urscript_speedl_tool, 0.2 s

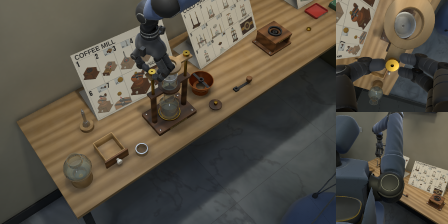R -57 963 881, 1 100 -1, 84 -1 -55, 25, tips 0 -24 159, 15 23 160, -15 23 160. Base. Camera 2059, 0 81 59, 100 0 0

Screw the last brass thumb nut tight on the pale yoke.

speedl(in_tool([-0.006, -0.001, 0.000, 0.03, 0.00, -1.78]), a=5)
rq_move(213)
set_thumb([0.000, 0.000, 0.000])
set_index([0.000, 0.000, 0.000])
set_middle([0.000, 0.000, 0.000])
set_base([0.000, 0.000, 0.00])
